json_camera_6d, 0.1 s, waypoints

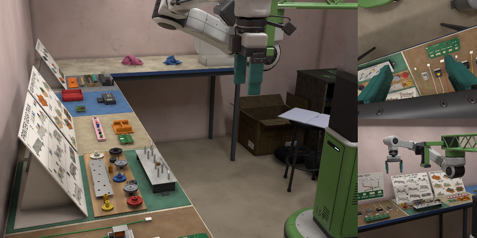R 161 -84 911, -2 94 33, 16 33 -93, 94. Base. Camera 626, 2 -94 -34
{"arm": {"position": [0.161, -0.084, 0.911], "rotation": [0.987, -0.037, 0.157, 0.160, 0.333, -0.929], "gripper": 0.094}, "base": [0.000, 0.000, 0.000]}

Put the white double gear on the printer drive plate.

{"arm": {"position": [0.120, -0.064, 0.971], "rotation": [0.988, -0.034, 0.148, 0.151, 0.335, -0.930], "gripper": 0.054}, "base": [0.000, 0.000, 0.000]}
